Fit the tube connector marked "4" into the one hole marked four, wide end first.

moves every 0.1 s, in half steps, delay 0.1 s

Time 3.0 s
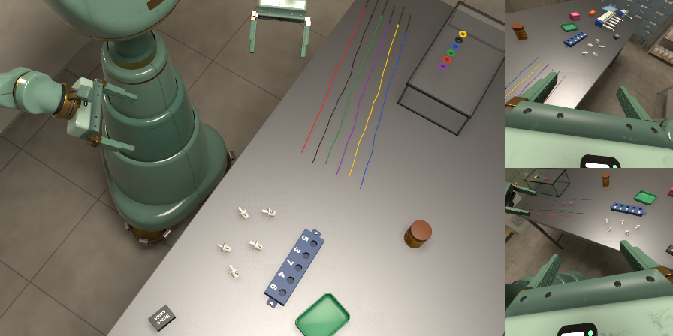C565 R448774405579561503504500400110e344704388 L524793464491548413401501511110e497745573

hold
R501500498500502500500
R504504488500508500500
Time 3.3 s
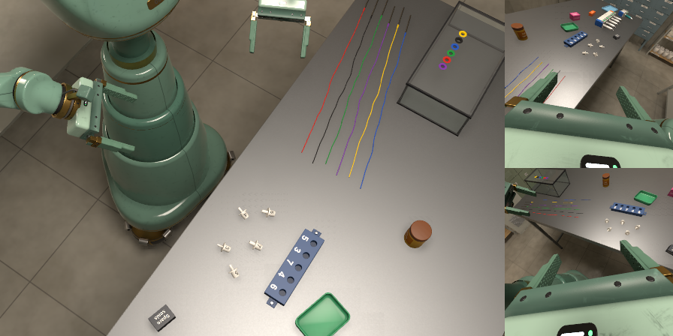C565 R448774405579561503504500400110e344704388 L524793464491548413401501511110e497745573

R512508471499516502500
R521512456500526503500
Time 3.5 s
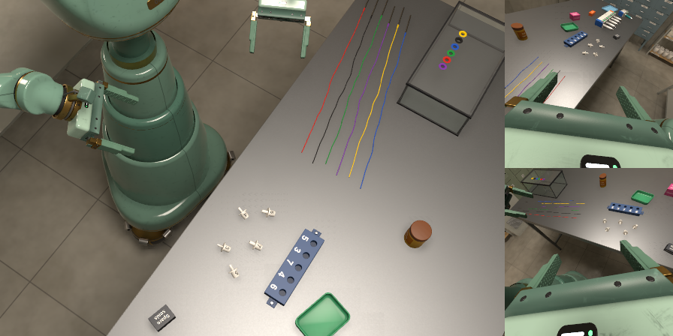C565 R449775403579561500500500400110e344705388 L524793464491548413401501511110e497745573

R526516442502536504500
R531520436504544505500e523560512
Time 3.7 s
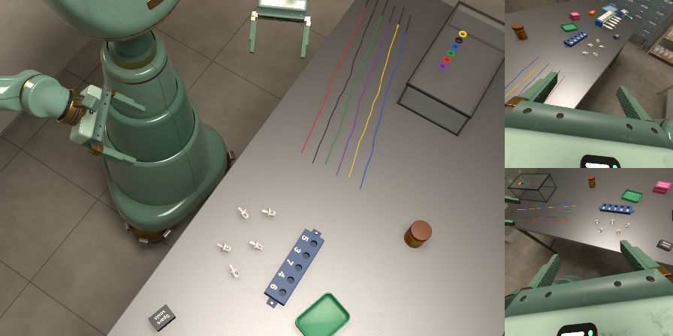C565 R452776398578562491489500401110e345709390 L524793463491548413401501511110e497745573

R537522435507548508500e539570512
R543520440508550509500e550578513
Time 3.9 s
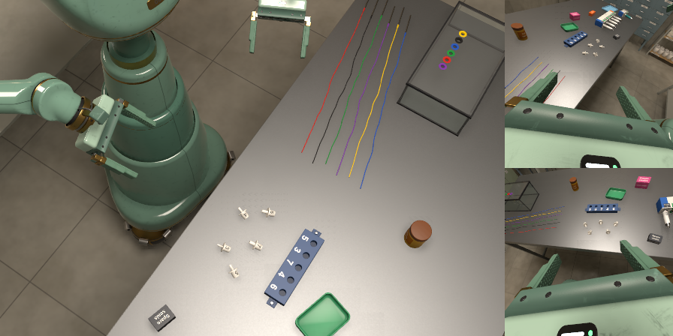C565 R455779390574564479472501404110e347715391 L524793463491548413401501511110e497746573

R551518453513550510500e566582512
R560512467516546509500e584578508
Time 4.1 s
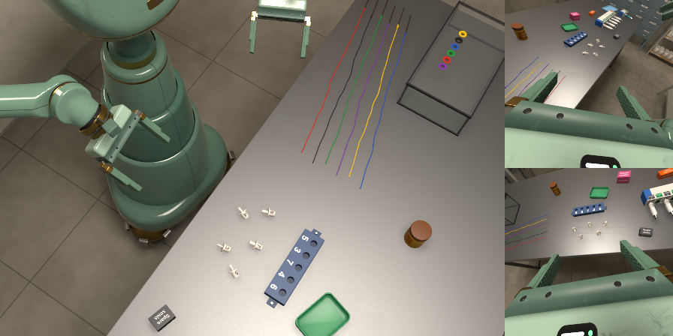C565 R459780385568567471458503409110e353724392 L524793463491548413401501511110e497745573

R569504482514540511500e599572505
R577492498513532512500e613562503
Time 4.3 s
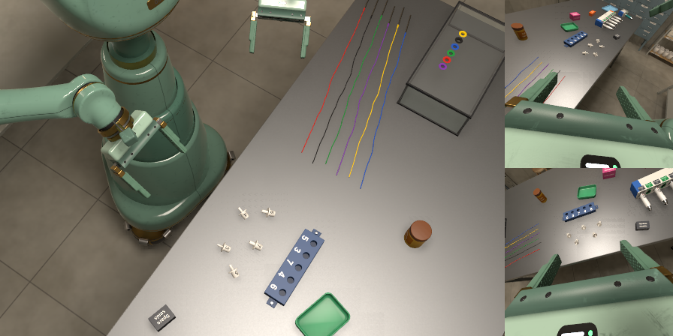C565 R468782381558572463440508421110e361733393 L524793463491548413401501511110e497746573

R579478512512524514500e620546501
R578466519510518513500e620530501
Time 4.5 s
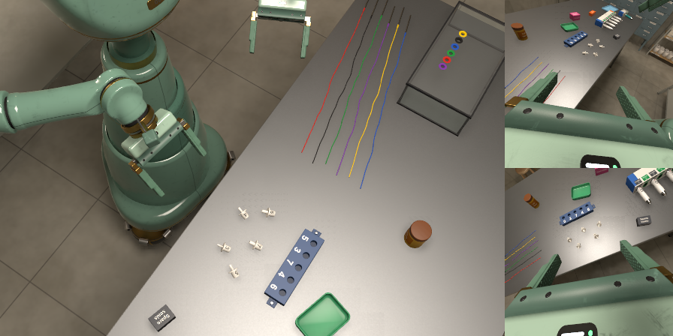C565 R474782381552576461432508427110e374740394 L524793463491548413401501511110e497746573

R575458524506512512500e616516500
R568452526500504510500e606506500
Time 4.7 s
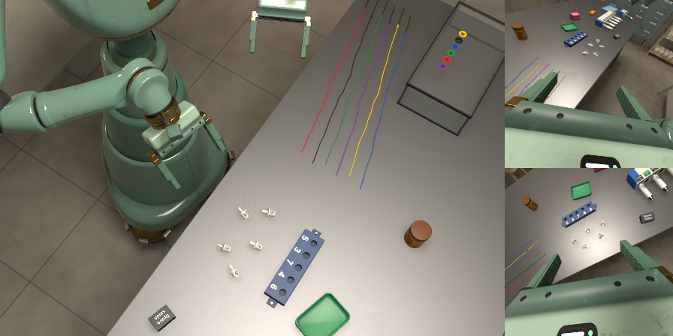C565 R485777384544581460426507433110e387743394 L524793463491548413401501511110e497745573

R559450525498500509500e593498500
R547454521497500508500e577494501
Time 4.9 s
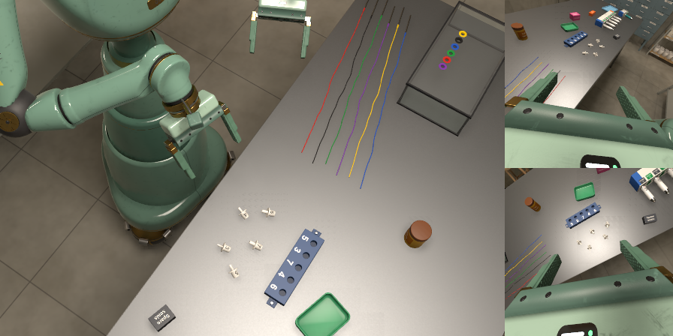C565 R492772387541582460425504434110e399744394 L524793463491548413401501511110e497745573

R534464515496500505500e556492502
R520478507498500503500e532494501
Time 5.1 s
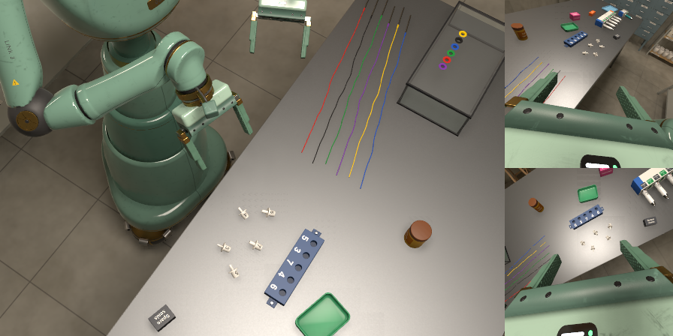C565 R497767389538582458425501433110e408743394 L524793463491548413401501511110e497746573

R508490503
hold
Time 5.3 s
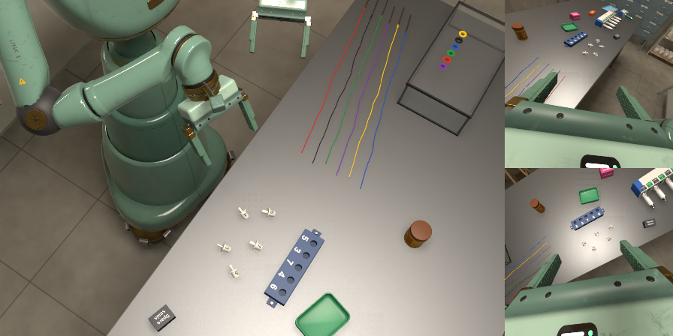C565 R499765389538583458425500433110e412742394 L524793464491548413401501511110e497745573

hold
hold
R500502500 L500498500
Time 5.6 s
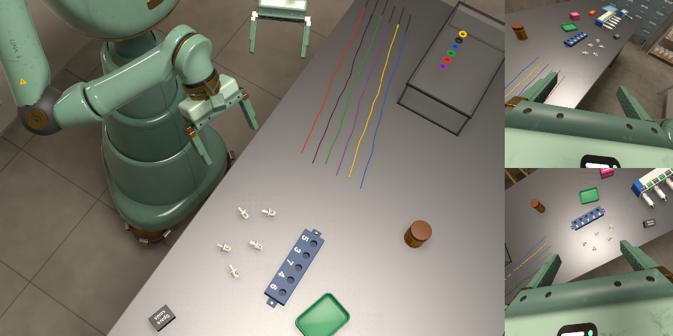C565 R499765390538583458425500433110e412742394 L524793463491548413401501511110e497746573

R500504500
R498510499e498510499 Le504506505
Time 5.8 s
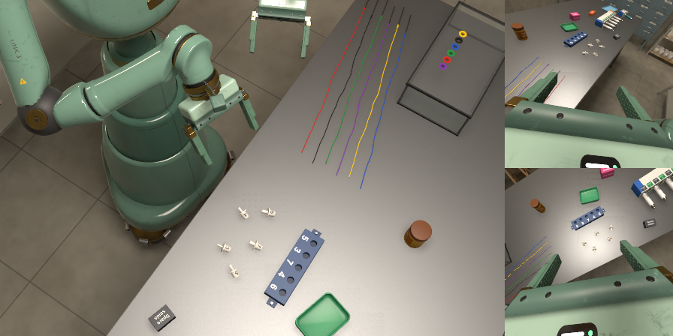C565 R499765390538583458425500433110e412742394 L524793463491548413401501511110e497745573

R497516500e498518499 Le505512506
R499518502e500522500 L500498500e506516509
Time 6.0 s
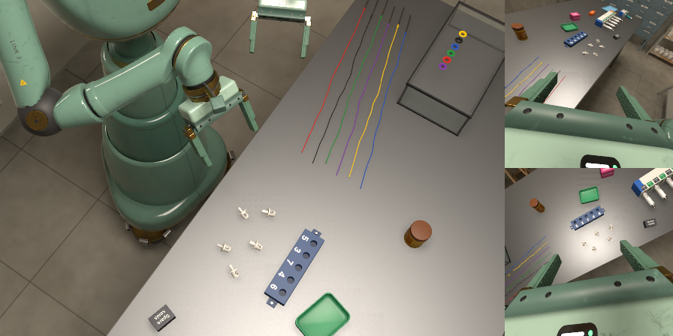C565 R499767389538583458425500433110e412743394 L524793463491548413401501511110e498746573

R502522501e501524498 Le507516510
R500526500e501530498 Le507518510
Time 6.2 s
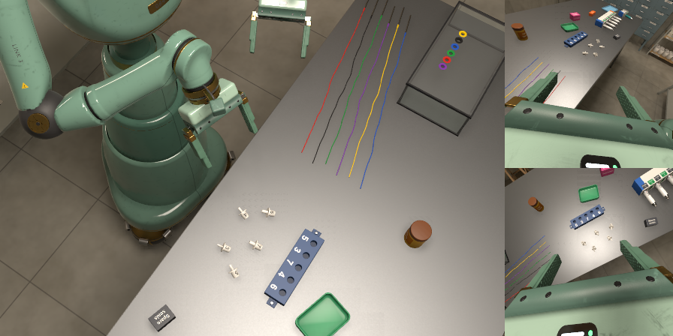C565 R499768389538583458425500433110e412746394 L524793463491548413401501511110e498748574

R500530500e500534500 Le509522512
R500534500e500536500 Le510524510
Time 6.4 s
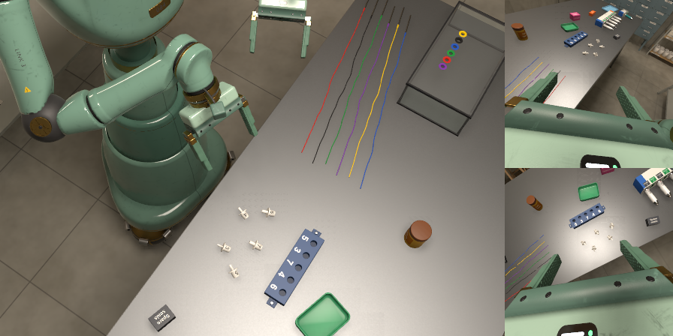C565 R499772389538583458425500433110e412749394 L524793463491548413401501511110e499750575

R500536500e500538500 L500498500e510526510
R500538500e500540500 Le510526510
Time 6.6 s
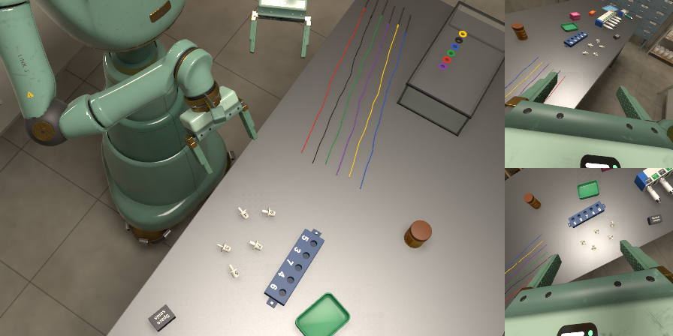C565 R499777389538583458425500433110e412753394 L524793464491548413401501511110e500752576

R500540500e498540499 Le511526508
R500542500e498540499 L500498500e511526508
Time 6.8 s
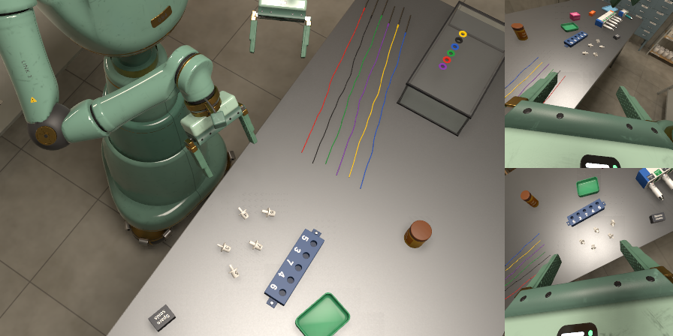C565 R499781389538583458425500433110e412757394 L524793464491548413401501511110e501755577

R500542500e498540499 Le511528508
R499544502e498542499 Le512528507
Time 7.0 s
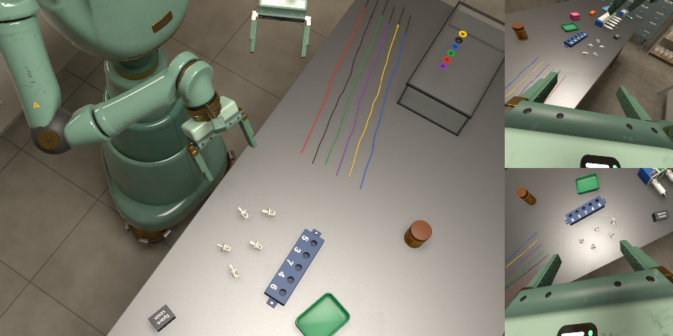C565 R499786389538583458425500433110e412762394 L524792464491548413401501511110e503758578

R499542502e498542499 Le512528507
R500540500e498542499 Le514528505
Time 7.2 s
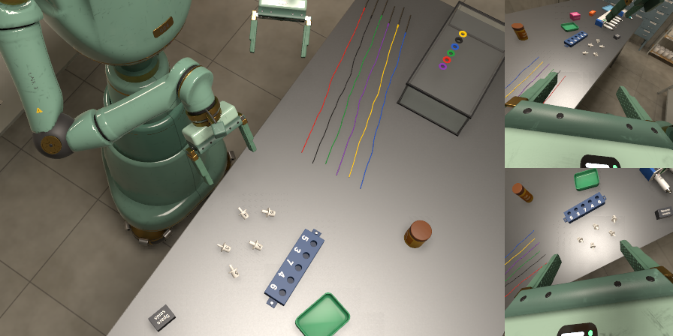C565 R499791390538583458425500433110e412766394 L524792464491548413401501511110e504761579

R498540499e501542498 Le514528505
R498538499e501542498 Le514528505
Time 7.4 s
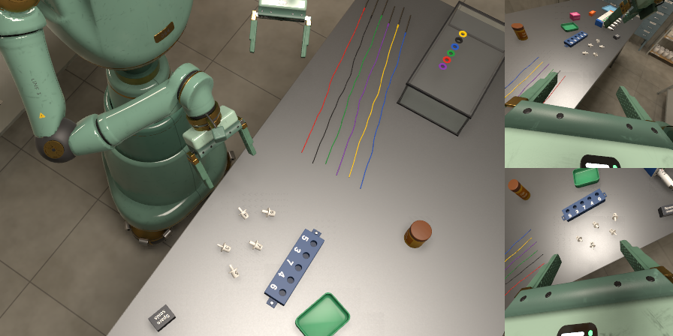C565 R499795390538583458425500433110e412771394 L524793464491548413401501511110e505764580

R500534500e503542500 Le515526504
R500532500e504540498 Le515526504
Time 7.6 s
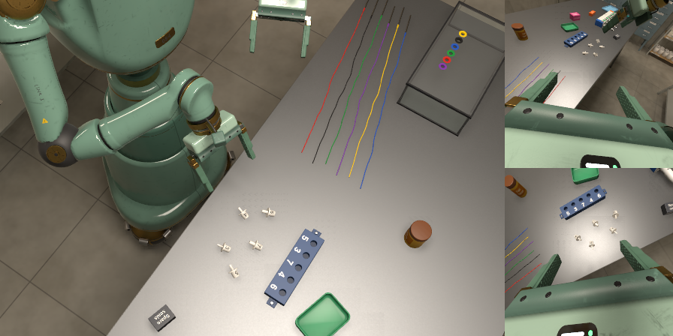C565 R499800389538583458425500433110e412776393 L524793464491548413401501511110e507768580

R500530500e504542498 Le516528502
R500524500e503536500 Le513522502
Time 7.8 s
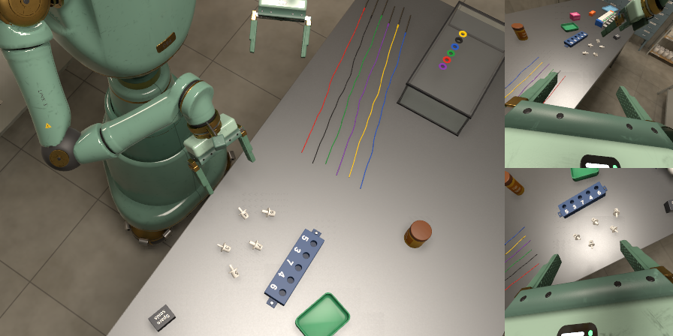C565 R499803389538583458425500433110e413780393 L524793464491548413401501511110e509770581

R500520500e503524500 Le512514501
R499516502e500516500 L500500500e507510500
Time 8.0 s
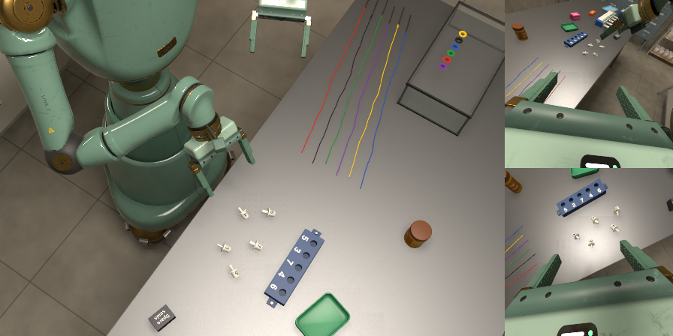C565 R499805389538583458425500433110e413784393 L524793464491548413401501511110e510773581

R499512502e500514500 Le504508501
R500508500e500508500
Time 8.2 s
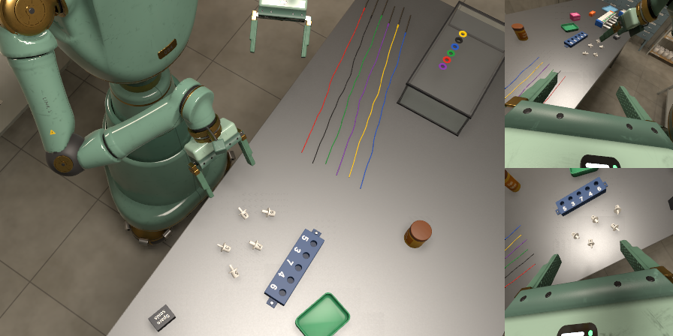C565 R499807389538583458425500433110e413786393 L524792464491548413401501511110e511774581

hold
R500500500
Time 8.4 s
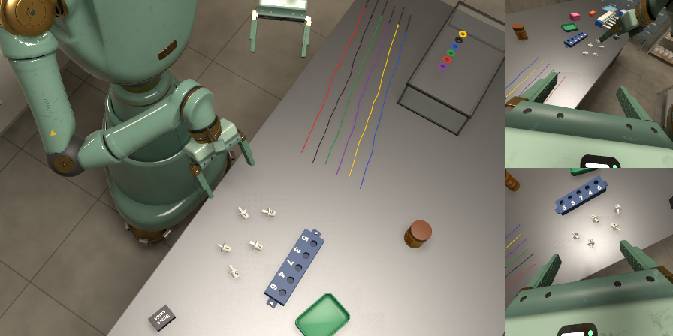C565 R499808389538583458425500433110e413787393 L524792464491548413401501511110e512775581

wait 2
L500502500
R500512500e499506492 L500512500e516494505
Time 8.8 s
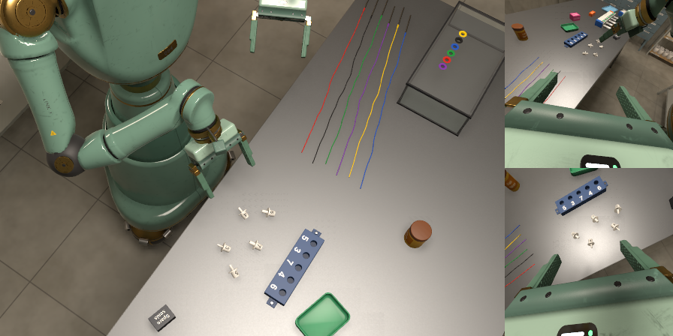C565 R499808389538583458425500433110e413787393 L524793464491548413401501511110e512775581

R500528500e500518483 L500528500e530496510
R500542500e500530480 L501542498e528508509
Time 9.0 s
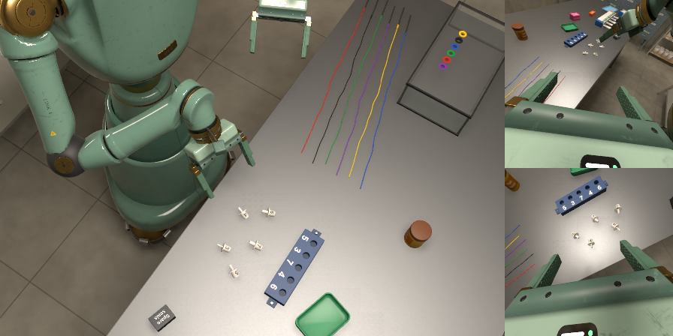C565 R499808389538583458425500433110e413787392 L524793464491548413401501511110e513774581

R498550499e499532482 L501550498e522516504
R498548499e499532484 L500546500e516520505
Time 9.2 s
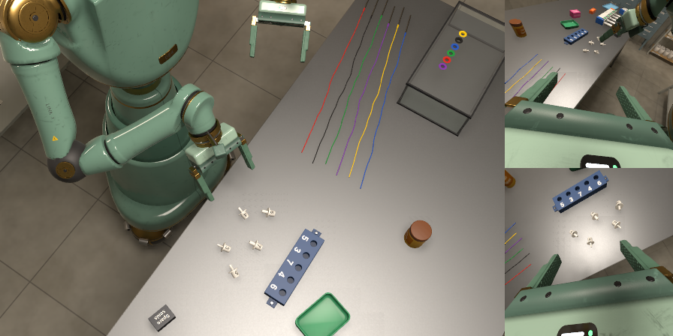C565 R499814389538583458425500433110e413791390 L524799463490548413401501511110e516775582

R500542500e502534487 L499542502e513524502
R500540500e502536487 L499540502e512526501
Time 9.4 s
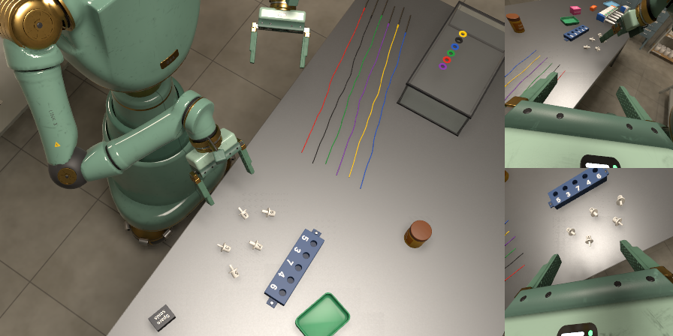C565 R499820389538583458425500433110e413794389 L525804463490548413401501511110e518777583

R500538500e504534485 L500538500e512526501
R499534502e506534485 L498532499e512526501
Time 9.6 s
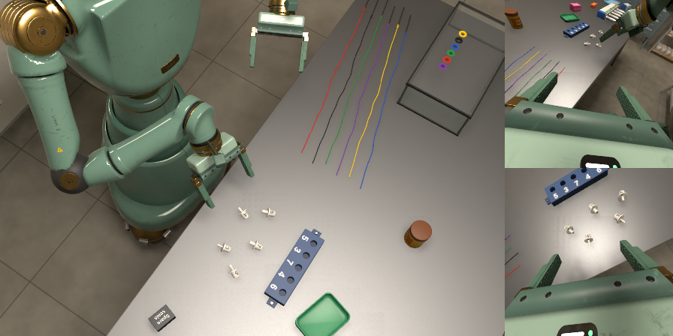C565 R499824389538583458425500433110e414798387 L524809464490548413401501511110e519780583

R499520502e509530484 L497520500e510522503
Re506512489
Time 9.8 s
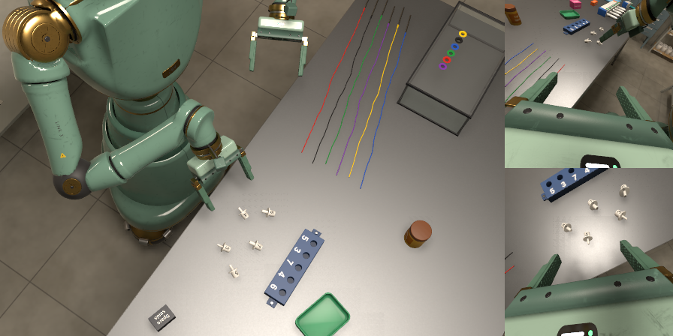C565 R499827389538583458425500433110e414802386 L525812463491548413401501511110e521783583

R500498500
hold
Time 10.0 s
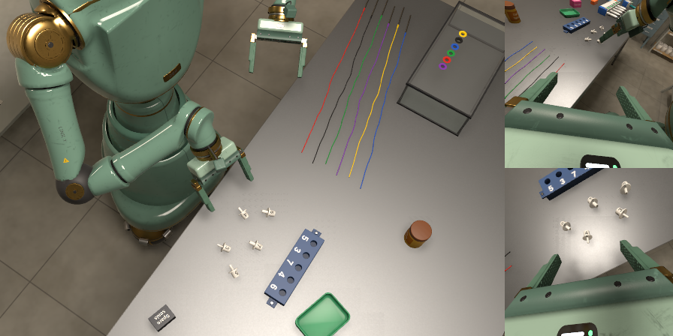C565 R499829389538583458425500433110e415804384 L524813463490548413401501511110e521785583

hold
hold
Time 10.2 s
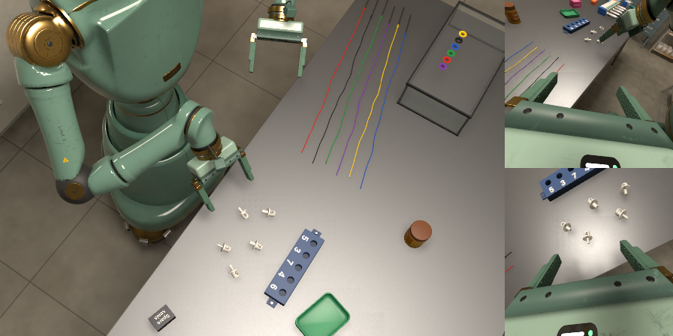C565 R499828390538583458425500433110e415803384 L524813464490548413401501511110e521784583

R502516497494498495460
R505532496489498492460
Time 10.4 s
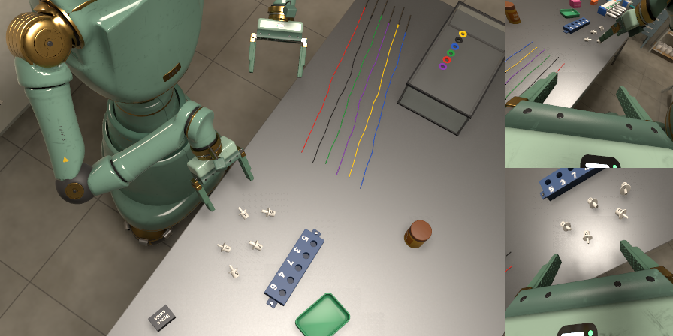C565 R499829389538583458425500433110e415803384 L524813464490548413401501511110e521784583

R509538492487498488460
R512536487487498488460
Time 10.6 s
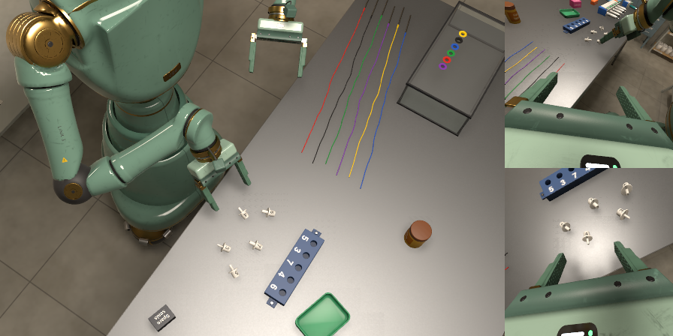C565 R500832389540580455426500433074e413804384 L524813464490548413401501511110e521784583

R514530485487498488460
R515522484488498489480
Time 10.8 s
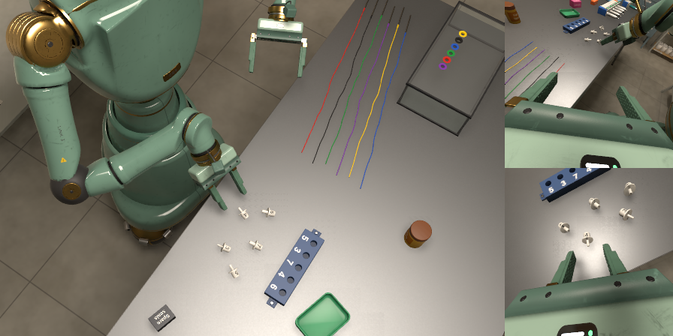C565 R501836388544575451426500433036e412804384 L524813464490548413401501511110e521784583

R514516485492500491500
R511510488495500494500
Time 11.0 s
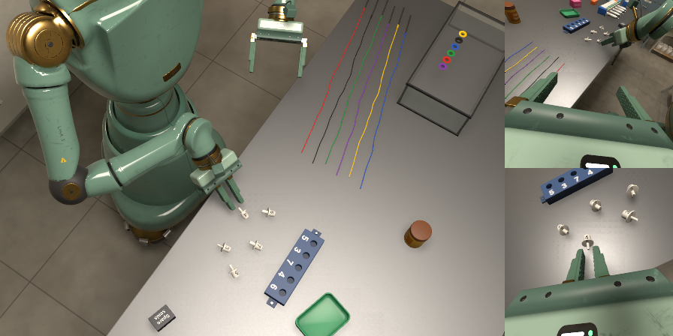C565 R503839386548571448427500432016e411804384 L524813464490548413401501511110e521784583

R508506493
R504504495
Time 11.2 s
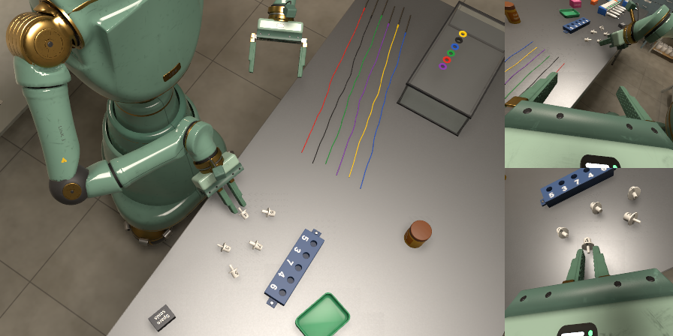C565 R504840384549569447426500432016e411804384 L524813464490548413401501511110e521784583

hold
hold
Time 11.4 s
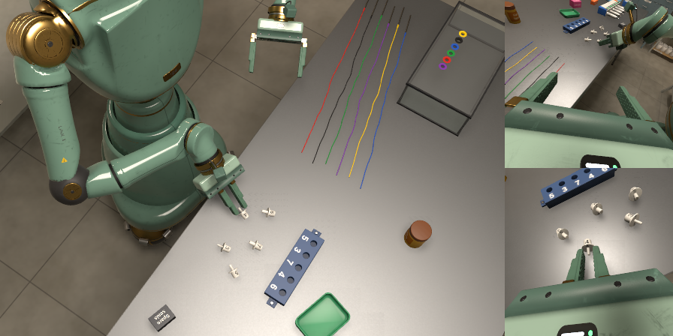C565 R505841384549568446427500432016e412803383 L524813464490548413401501511110e521784583

R500500500
hold
R500500500500500500484
hold
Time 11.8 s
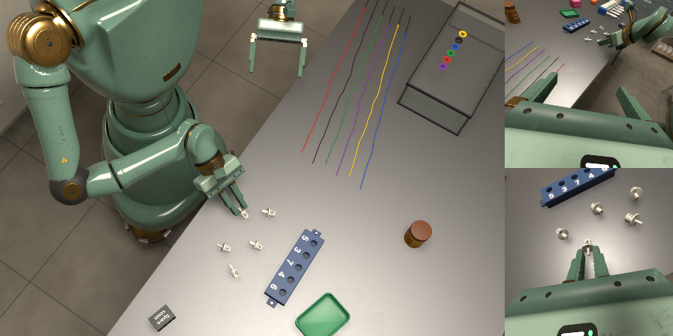C565 R505841384550568447427500432016e412803383 L524813464490548413401501511110e521784583

hold
hold
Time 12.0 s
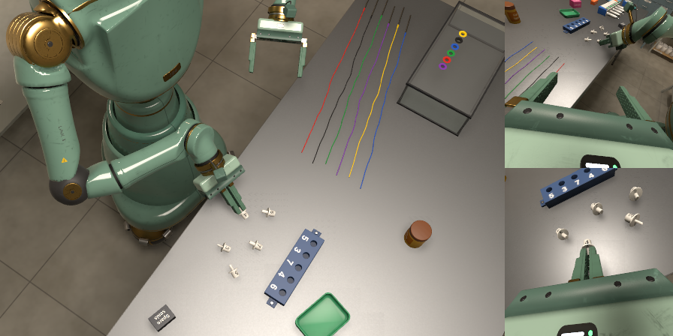C565 R505841384550568447427500432004e412803383 L524813464490548413401501511110e521784583

hold
hold
R500486500504506498500
